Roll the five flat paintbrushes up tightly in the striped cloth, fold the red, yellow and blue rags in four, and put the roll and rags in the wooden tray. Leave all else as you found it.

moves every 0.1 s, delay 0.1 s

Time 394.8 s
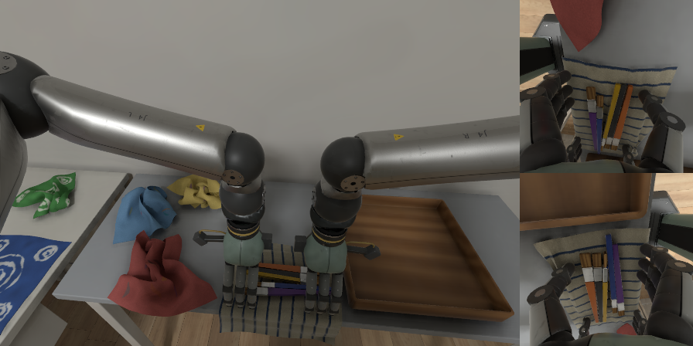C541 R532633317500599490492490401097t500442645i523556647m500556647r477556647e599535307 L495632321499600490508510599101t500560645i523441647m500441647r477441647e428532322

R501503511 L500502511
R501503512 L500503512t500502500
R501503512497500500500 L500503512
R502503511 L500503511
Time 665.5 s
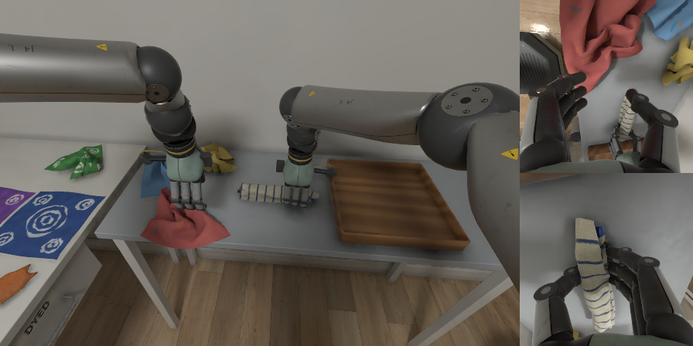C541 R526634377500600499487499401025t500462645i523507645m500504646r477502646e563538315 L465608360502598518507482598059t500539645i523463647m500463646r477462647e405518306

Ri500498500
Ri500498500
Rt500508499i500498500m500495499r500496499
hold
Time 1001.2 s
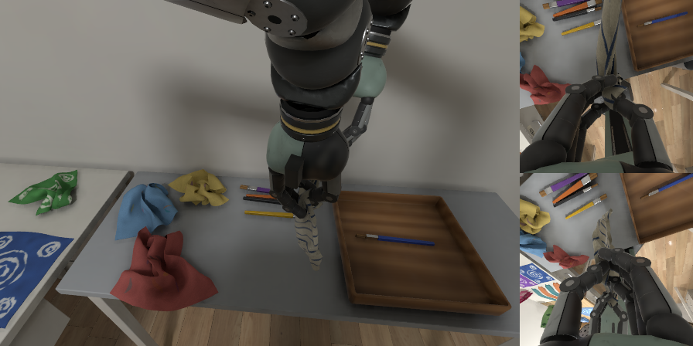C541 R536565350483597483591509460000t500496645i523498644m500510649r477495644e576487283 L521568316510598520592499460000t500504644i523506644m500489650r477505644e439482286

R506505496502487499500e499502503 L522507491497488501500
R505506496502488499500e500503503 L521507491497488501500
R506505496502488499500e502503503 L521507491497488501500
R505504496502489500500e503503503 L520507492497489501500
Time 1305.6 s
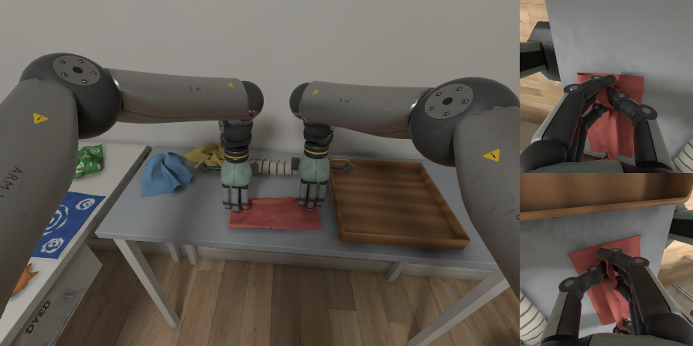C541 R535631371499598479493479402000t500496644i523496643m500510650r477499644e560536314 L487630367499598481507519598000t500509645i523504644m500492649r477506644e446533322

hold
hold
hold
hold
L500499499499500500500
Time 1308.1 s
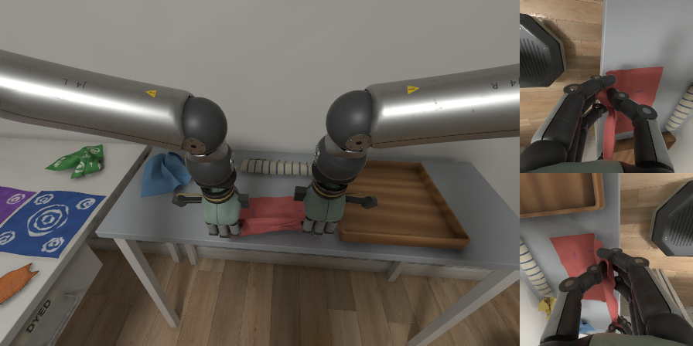C541 R532617341500597523492523403000t500496644i523496643m500510651r477499644e596518301 L485620341504597522506478597000t500509645i523504644m500492649r477506644e416521314

R498512478510500501500 L498510479510500497500
R499512482508500501500 L498511484508500498500
R499510487505500500500 L499509489505500499500
R500506492503500500500 L499505493503500500500
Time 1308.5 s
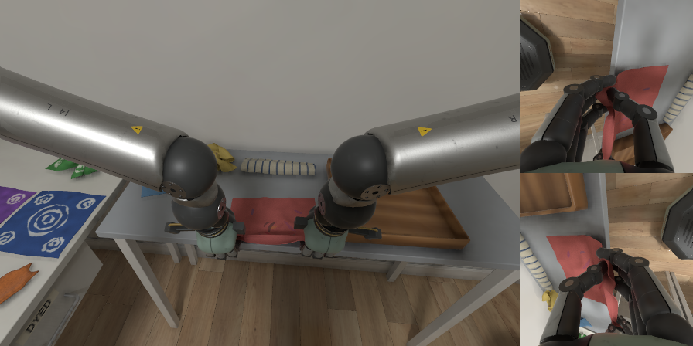C541 R531622333499593536492536407000t500496644i523496643m500510651r477499644e598519301 L484624334506593535505465593000t500509645i523504644m500492649r477506644e415523314

R500502496
L500500498
hold
hold
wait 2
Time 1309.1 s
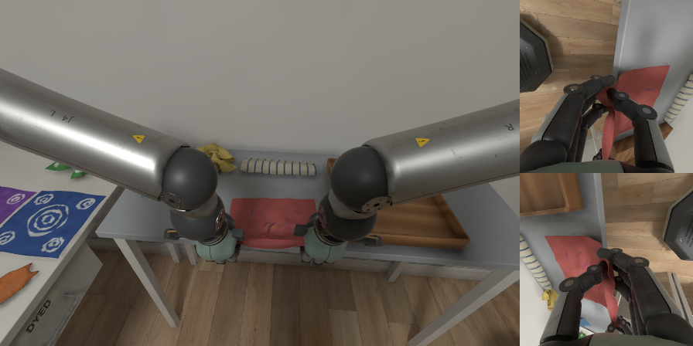C541 R531623331498593537492537408000t500496644i523496643m500510651r477499644e597520302 L484625333506593537505463593000t500509645i523504644m500492649r477506644e417523314

hold
R500500500
hold
hold
R500499499
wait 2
R500498501 L500498501
R500495505498500500500 L501496504499500500500
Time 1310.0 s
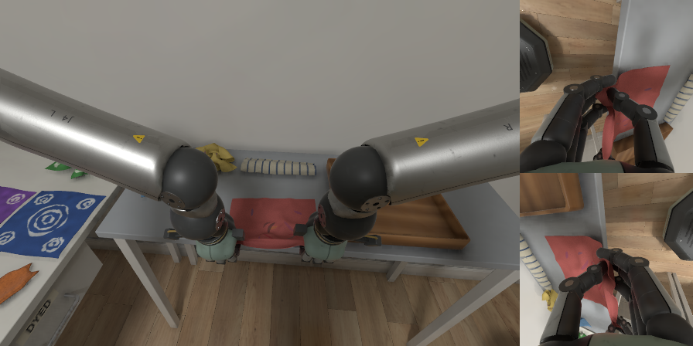C541 R531623332498593537492537407000t500496644i523496643m500510651r477499644e597520302 L484625333506593537505463593000t500509645i523504644m500492649r477506644e416523314

R501492510496500500500 L501493509496500500500
R502489515494500499500e501495498 L501491514494500501500
R502488520492500499500e498495499 L502490518492500502500
R502488523491500500500e496497500 L502490521491500502500
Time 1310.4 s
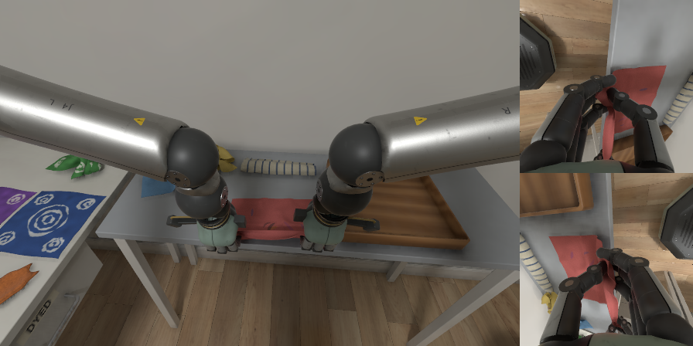C541 R532620337499595531492531405000t500496644i523496643m500510651r477499644e597519301 L485623338505595530506469595000t500509645i523504644m500492649r477506644e415523314

R503492525488500500500 L502492523489500502500
R503496526486500499500 L503496523487501503500
R503501527486500499500 L503500523486501503500e521502508
R503504527486500500500 L503503523486500502500e526503509
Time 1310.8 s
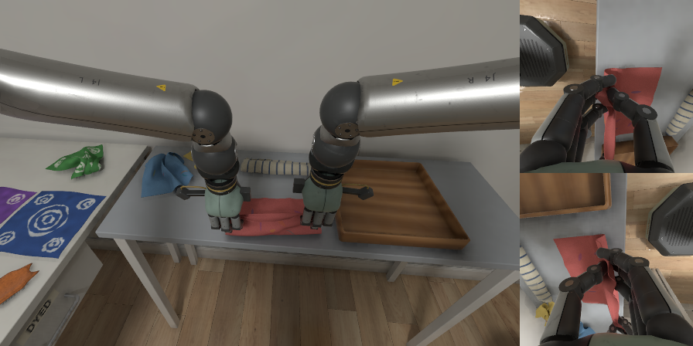C541 R533617348500599512493512401000t500496644i523496643m500510651r477499644e594519303 L486620347502599513507487599000t500509645i523504644m500492649r477506644e418523315

R503508525486501501500 L503506522487500502500e528509511
R503512523487501501500 L502510520488500502500e530513512
R503516520488500501500 L501513517489500501500e531514511
R502518517490500501500 L502514515490500501500
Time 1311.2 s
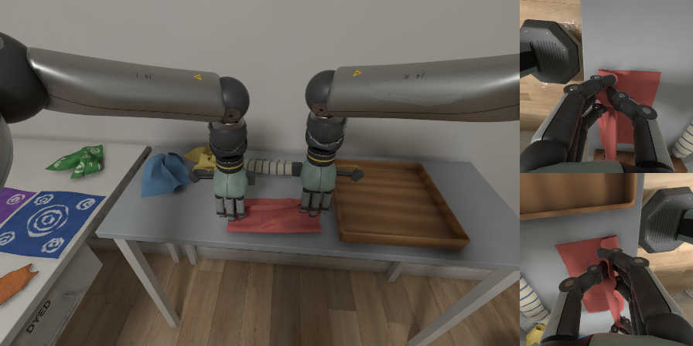C541 R534622359499600492492492401000t500496644i523496643m500510651r477499644e582524308 L486624356500600492507508599000t500509645i523504644m500492650r477506644e429526319

R501519513492500501500 L501513511492500501500
R501517509495500500500 L501511508495500501500
R501512504497500500500 L500508504497500500500
R501507502 L500505501
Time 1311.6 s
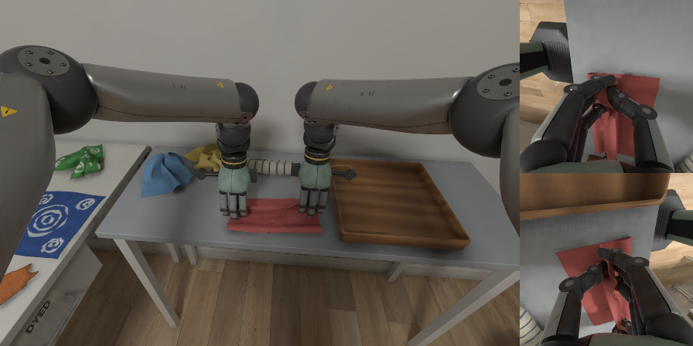C541 R534630364499598480493480402000t500496644i523496643m500510651r477499644e569532313 L487630361499598481507519598000t500508644i523504644m500492650r477506644e440531322

R501503500 L500502500
L500500499500500501500
hold
hold
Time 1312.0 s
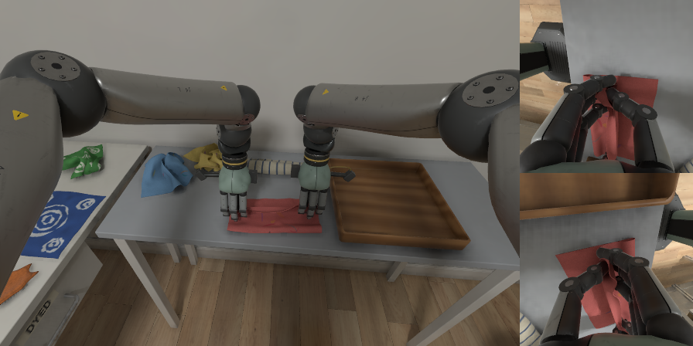C541 R534631365499598480493480402000t500496644i523496643m500510651r477499644e567534314 L487631361498598480507520598000t500508644i523504644m500492650r477506644e442532322

R501500497502500500500t500511495m500483493 L500501498502500500500r500500499
R500500496505500499500t500505497i500506502m500489494r500504501 L500501498505499499500t500495496i500494501m500508495r500494501
R500499498507500499500t500492500i500516503m500501496r500514502 L500500499507499499500t500505500i500484503m500497497r500483503
R500498501507500500500t500483501i500518502m500510497r500519502 L499499501507500499500t500512500i500478502m500489497r500479502
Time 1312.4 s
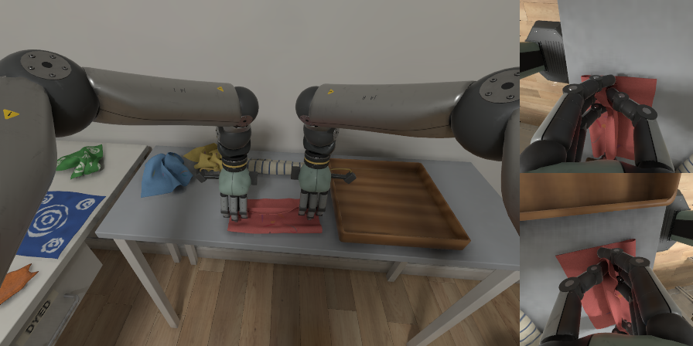C541 R534632364499599484492484402000t500496644i523499644m500511650r477501645e570533313 L487631361499599485507515599000t500508644i523501644m500492649r477503644e439532322

R501499504508500500500t500481502i500519502m500510497r500516502 L500499504508501499500t500514501i500481502m500488498r500482501
R501499507509500499500t500486501i500512501r500510501 L501498507509500499500r500487501
R501500508509500499500t500494500m500503499 L501499508509500499500t500505501
R500500509509500499500m500501500 L501500509509500499500m500499500
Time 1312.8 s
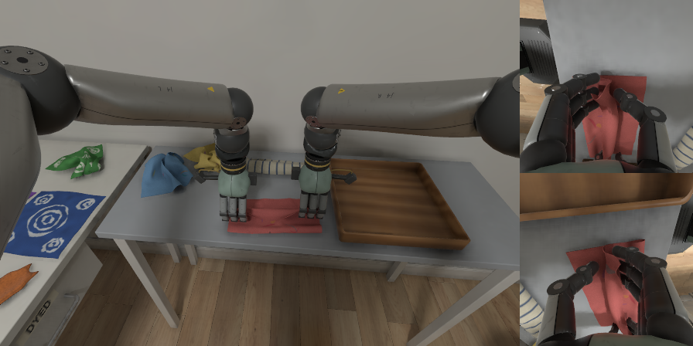C541 R535631367500600497492497400024t500479645i523518647m500520647r477519647e576532312 L487631364500600497507503600022t500521644i523481647m500481646r477482646e434531321

R500499510509500500500 L501499510508500499500r500499500
R500498511508500500500 L501498511507500499500
R501498510506500499500 L500498510506500500500
R501499510505500499500 L500499510505500500500
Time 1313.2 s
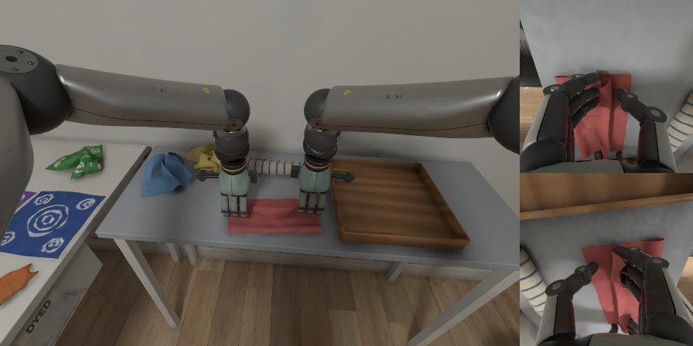C541 R535631372501600509492509401025t500478645i523520647m500520647r477520647e579531312 L487631369501600508507492599024t500522645i523480647m500480646r477480647e432531321

R501499509504500500500 L500499510504500500500
R501499509503500500500 L500499509503500500500
R501497508 L501497508
R500495506 L501494507
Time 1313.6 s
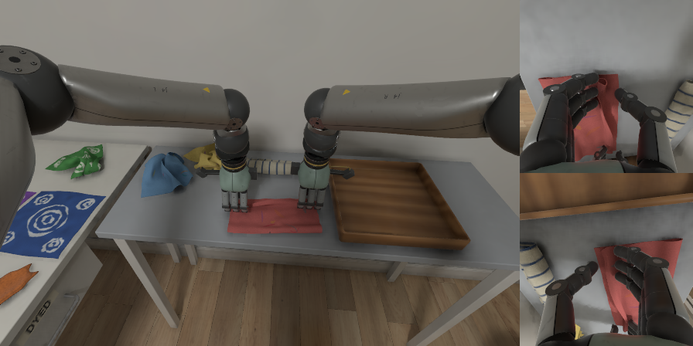C541 R535631377501599514492514401025t500478645i523520647m500520647r477520647e578531312 L487631374501599513507487599024t500522645i523480647m500480646r477480647e433531321

R500487505 L500487505
R500480504 L500480503
R500475503 L500476502
R500476501 L500476501
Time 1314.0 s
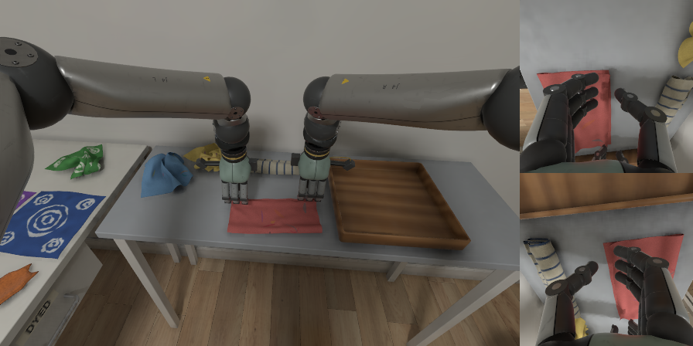C541 R535625380501599514492514401025t500478645i523520647m500520647r477520647e577529311 L487625376501599513507487599024t500522645i523480647m500480646r477480647e434529320

R500477500 L500476500
R500478499 L501478500
R500486498 L500486499
L500495499
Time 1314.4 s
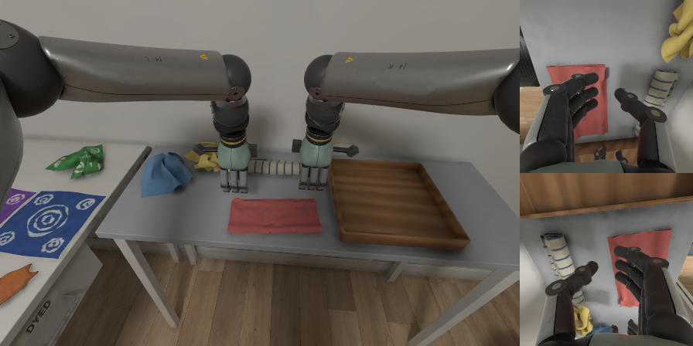C541 R535616380501599514492514401025t500478645i523520647m500520647r477520647e576525310 L488615377501599513507487599024t500522645i523480647m500480646r477480647e434524319

R500499499
hold
Rt500498500i500502500m500501500r500502500
R499499498500498500500t500495500i500506500m500505500r500505500 L498499498
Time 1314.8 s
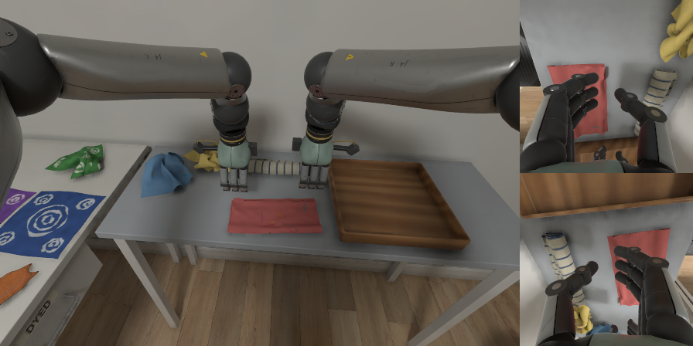C541 R535615380501599513492514401025t500478645i523520647m500520647r477520647e576524310 L487615377501599513507487599024t500522645i523480647m500480646r477480647e434523319

R498500498500496500500t500491500i500509500m500508500r500508500 L496498498
R497500497500493499500t500489500i500511500m500511500r500511500 L493498497501500499500
R495501495499489499500t500488500i500511500m500511500r500512500 L491498497e491497497
R493501494499487499500t500488500i500511500m500512500r500512500 L488497496
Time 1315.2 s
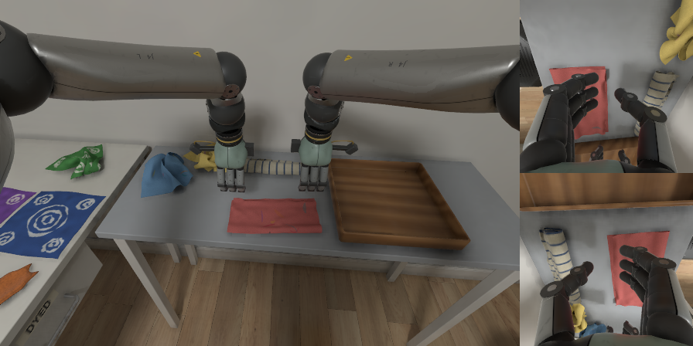C541 R534616379501599513501513401043t500469645i523530647m500529647r477529647e575524310 L485615377502599514507486599024t500522645i523480647m500480646r477480647e432523318

R493501494499485499500t500488500i500512500m500512500r500512500 L486497496500500499500
R493501494499484499500t500488500i500512500m500512500r500512500 L485497496
R492501494499484499500t500487500i500512500m500512500r500511500e492496500 L485497496501500499500
R492501494499484499500t500487500i500512500m500511500r500511500 L485497495
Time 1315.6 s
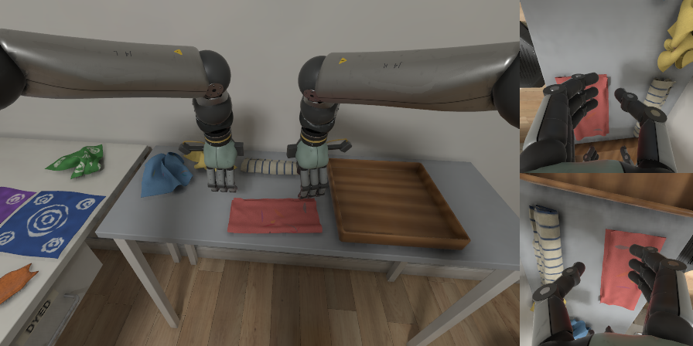C541 R531617377500599512523511403070t500456645i523543647m500544647r477544647e574523309 L479614375503599514507485599024t500522645i523480647m500480646r477480647e426521316

R492501493498484499500t500487500i500512500m500511500r500511500 L486498495
R492501494498484499500t500487500i500511500m500511500r500512500 L486498496500500499500
R493501495499484500500t500488500i500511500m500512500r500512500 L486497496
R492501494499484500500t500488499i500510499m500510499r500510499 L486497496501500499500
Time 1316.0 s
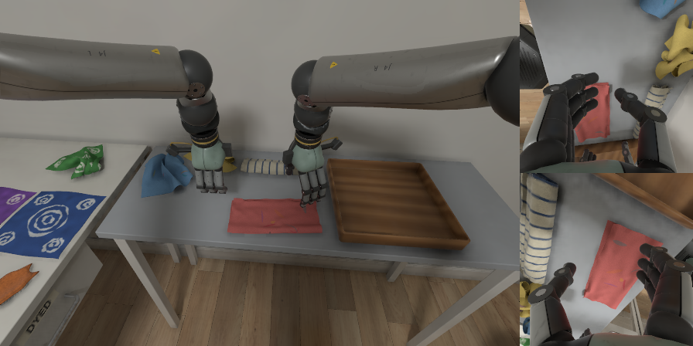C541 R527618375499600509546509412098t500441645i523558647m500557647r477558647e571521309 L473613374504599515507485599024t500522645i523480647m500480646r477480647e419521314

R493501493499484499500 L486497496
R492500494499484499500t500495500 L486497495
R492501494499484499500t500498500m500502500 L486497496500500499500
R493501494499484499500 L486497496
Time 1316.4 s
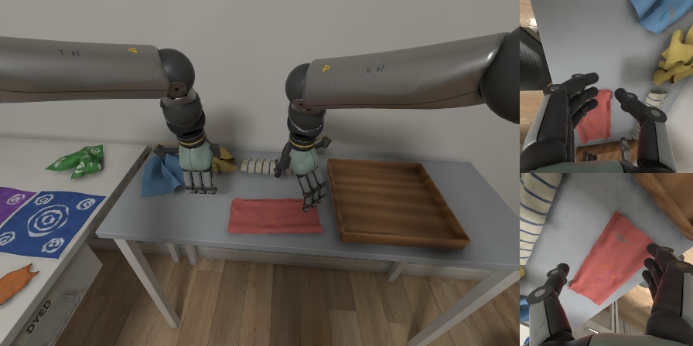C541 R524618373498600507566506425115t500432645i523566646m500565646r477565646e569520309 L467612373505599516507484598024t500522645i523480647m500480646r477480647e412521311

R493501494499484499500e494505502 L486497496501500499500
R493501494499484499500e494506503 L486498495
R493502494499485499500 L487498494
R493501494499485499500 L487497493501500499500
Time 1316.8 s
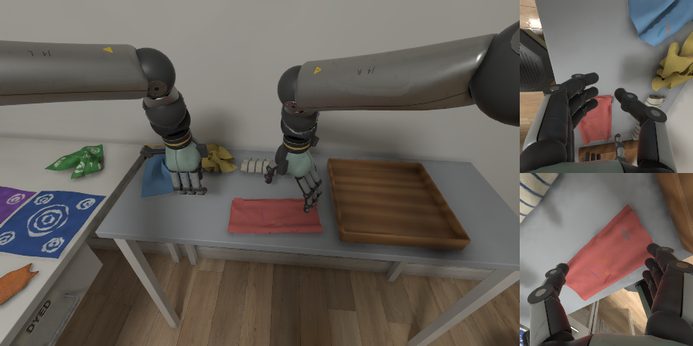C541 R520619371499600505583504444117t500432645i523566646m500566646r477565646e567520309 L460612371506598517506483598024t500522645i523480647m500480646r477480647e406521308

R493501493499484499500 L488498492502500499500
R492501493499484499500 L488499491502500499500
R493501494498484499500 L489499490502500499500
R493501494498484499500e492506502 L489499490
